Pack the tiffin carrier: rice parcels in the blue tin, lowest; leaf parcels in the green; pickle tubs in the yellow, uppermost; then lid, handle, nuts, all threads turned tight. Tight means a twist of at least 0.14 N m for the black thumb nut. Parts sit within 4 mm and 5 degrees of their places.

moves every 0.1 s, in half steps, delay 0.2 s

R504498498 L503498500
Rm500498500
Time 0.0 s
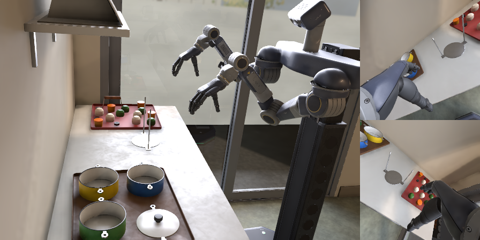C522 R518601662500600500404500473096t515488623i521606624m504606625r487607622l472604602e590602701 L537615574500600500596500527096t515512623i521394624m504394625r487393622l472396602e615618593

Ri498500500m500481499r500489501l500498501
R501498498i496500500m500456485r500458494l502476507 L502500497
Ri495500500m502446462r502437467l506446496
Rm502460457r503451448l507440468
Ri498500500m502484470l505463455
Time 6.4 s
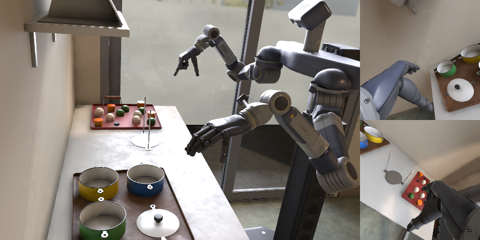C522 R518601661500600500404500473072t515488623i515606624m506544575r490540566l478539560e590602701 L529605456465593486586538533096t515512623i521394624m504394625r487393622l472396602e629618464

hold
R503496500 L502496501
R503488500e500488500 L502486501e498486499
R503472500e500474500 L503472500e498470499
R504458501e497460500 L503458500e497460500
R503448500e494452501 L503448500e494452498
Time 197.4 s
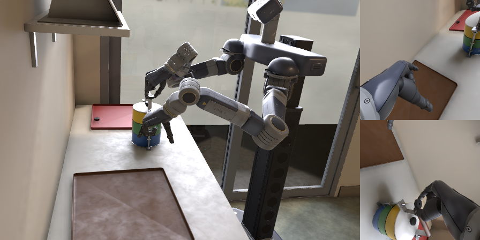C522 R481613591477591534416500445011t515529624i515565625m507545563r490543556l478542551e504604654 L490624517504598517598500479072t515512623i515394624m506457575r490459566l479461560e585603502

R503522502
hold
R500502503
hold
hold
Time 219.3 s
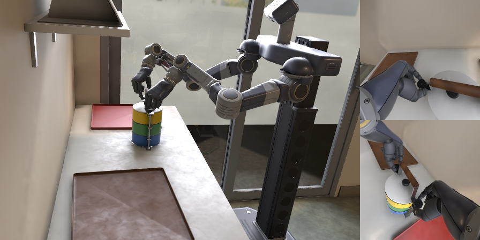C522 R470625632520597484437500422012t515527624i515565625m506543574r490540566l479539559e532617694 L480625591480597517563500578012t515473624i515436625m507456574r490460566l479461559e557596545

R509498502503592500500m500500497r500500497 L500498497500592500500m500500497l500500498e540514432
R507498501502600501500m500500497r500500497l501501498 L500498497500600500500t501490498m500500497r500500497l500500498e543508435
R507498501499596502500t502510497m500500497r500500497l500500498 L500498497502596501500
R507498501500592500500 L498498499502592501500m500500497r499500497l500499498e518512481
R506498499500588500500m500500497r500500497l500500498 L498498499502588501500
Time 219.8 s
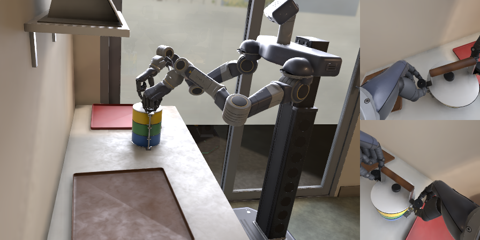C522 R471625632508597476405500469010t514529624i516565625m506543569r491540561l480539555e536624696 L480625591493597524595499531011t516472624i516435625m507456569r491460561l479460555e563599534

R507498498502582501500t502508498i501491498 L498498499502582501500t500492498i501509498r500500498
R506496499502554501500t500504499i500497499m501500500r500501500l500501500 L500498500502554501500t499497499i500503499m500500501r501500500l500501500
R503496500501518498500t500499500i500501500m500500502r500500502l500500501 L502498501502518501500t499500500i500499500m500500502r501500501l500501501
R502498501501470498500t500498500i500502500 L504498501500470500500t499502500i500498500e504512498
R500498500501430498500i500502500 L507500498498430499500i500498500r500500501e511526496
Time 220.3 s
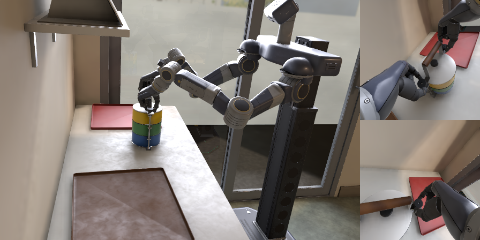C522 R471625632489596476409499541011t514528624i516565625m506543566r491540558l479540553e534624686 L480625591511597523591500459011t517472624i516435625m507456566r490460558l478459553e564601534

R499498502500412500500t500499500 L507498501500412500500
R497500500500408500500 L506498502500408500500
R497500500500406500500e496482528 L506500502500406500500
R497498498498398499500 L506500502498398499500
R497498498498392499500t501502500i499497500m500500507r499500506l500500506 L506500502498392499500t499497500i499501500m499500507r499500506l501501505
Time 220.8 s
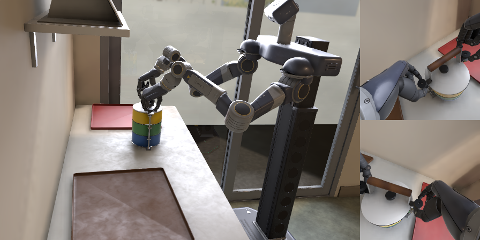C522 R471625632504597475401500484015t514526624i515569626m506544568r491540560l479540554e536625694 L480625591496597525599500517015t516474624i515432625m507456568r491460560l478460554e565604534

R500498497497424500500t501504500i499495500 L505498504497424500500t499495500i499504500e464482563
R501496498496470502500i500495500 L503498502497470500500t500499500i500504500
Rt500501500i500498500l500500501 Lt501497500i501501500
Rt499505499i501494498m500500499r500501500 Lt502492498i501504498m500500499r500500499l500500499
R504498498500500500500t500509498i502489497m500500497r500500497l500500497 Li500505499m500500497r500500497l500500497
